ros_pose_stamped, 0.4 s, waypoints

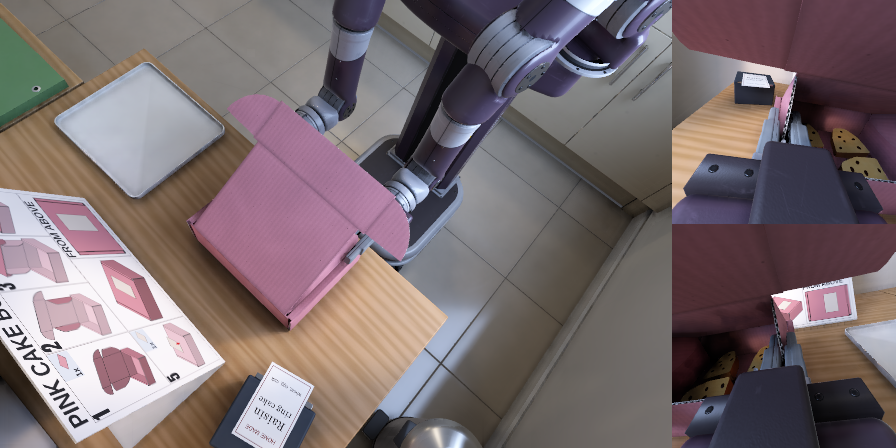R 550 -105 107, 100 1 0, 1 -100 0, 9. L 551 121 108, 100 1 0, 1 -100 0, 15. Base. Camera 794 222 782, -36 -20 -91, -67 73 11
right_pose: {position: {x: 0.5501, y: -0.1048, z: 0.1075}, orientation: {x: -0.707, y: -0.003, z: -0.707, w: 0.002}}
right_gripper: {position: 0.0086}
left_pose: {position: {x: 0.5507, y: 0.1210, z: 0.1085}, orientation: {x: -0.708, y: -0.002, z: -0.706, w: 0.004}}
left_gripper: {position: 0.0150}
base: {forward: 0.0000, left: 0.0000, turn_left: 0.000}

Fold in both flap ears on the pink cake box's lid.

right_pose: {position: {x: 0.5479, y: -0.1058, z: 0.1024}, orientation: {x: -0.709, y: -0.001, z: -0.705, w: 0.003}}
right_gripper: {position: 0.0192}
left_pose: {position: {x: 0.5483, y: 0.1210, z: 0.1059}, orientation: {x: -0.709, y: -0.001, z: -0.705, w: 0.005}}
left_gripper: {position: 0.0192}
